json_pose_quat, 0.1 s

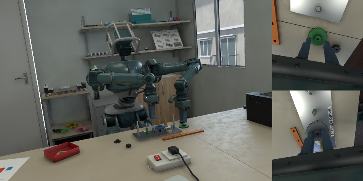R 503 2 861, -1 0 -100, -100 -1 1, 20. L 486 203 796, 0 0 -100, -100 0 0, 33. Base. Camera 1726 -459 1233, -94 29 -17, 31 94 -10
{"right": {"position": [0.503, 0.002, 0.861], "rotation": [0.003, 0.710, -0.704, -0.001], "gripper": 0.020}, "left": {"position": [0.486, 0.203, 0.796], "rotation": [0.000, -0.708, 0.706, 0.001], "gripper": 0.033}, "base": [0.000, 0.000, 0.000]}

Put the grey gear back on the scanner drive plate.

{"right": {"position": [0.504, 0.002, 0.858], "rotation": [0.002, 0.710, -0.704, -0.002], "gripper": 0.014}, "left": {"position": [0.487, 0.203, 0.795]}}
